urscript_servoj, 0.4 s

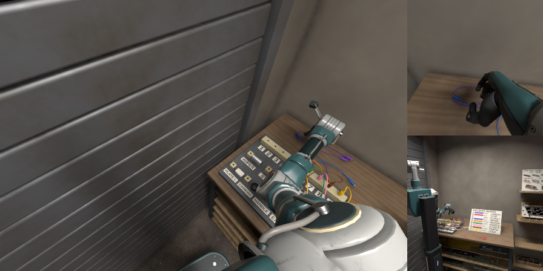R joints 24 21 68 71 -12 -56 30, 377 -720 947, 37 -2 -93, -7 -100 0, 17, tips 17 24 106, 17 69 108, 6 43 74, -10 40 66, -21 39 59. Torso joints 880. Base. Head -25 52. Camera 121 -38 1594, 56 -26 -79, -42 -91 0
servoj([0.4128, 0.3695, 1.1931, 1.2320, -0.2115, -0.9842, 0.5151])
rq_move(209)
set_thumb([0.017, 0.024, 0.106])
set_index([0.017, 0.069, 0.108])
set_middle([0.006, 0.043, 0.074])
set_ring([-0.010, 0.040, 0.066])
set_little([-0.021, 0.039, 0.059])
set_torso([0.880])
set_base([0.000, 0.000, 0.0000])
set_head([-0.4368, 0.9058])

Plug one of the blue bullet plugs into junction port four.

servoj([0.4656, 0.4141, 1.2218, 0.9420, -0.3739, -0.7354, 0.7243])
set_thumb([0.017, 0.025, 0.106])
set_index([0.017, 0.069, 0.107])
set_little([-0.022, 0.039, 0.060])
set_base([0.000, 0.000, 0.0001])
set_head([-0.4357, 0.9059])
